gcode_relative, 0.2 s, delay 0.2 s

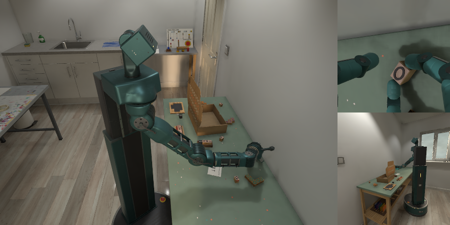R 337 605 36, -14 63 -76, 25 -72 -64, 37, tips 0 -30 152, 22 13 153, -22 13 153. Base. Camera 715 -335 929, -67 50 -55, 60 80 -1

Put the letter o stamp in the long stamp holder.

G91 G1 X0.0 Y0.0 Z0.0 A0.0 B0.0 C0.0 S19.0
M100 (index) -2.6 -0.9 -0.9
M100 (middle) 2.6 -1.9 -0.9
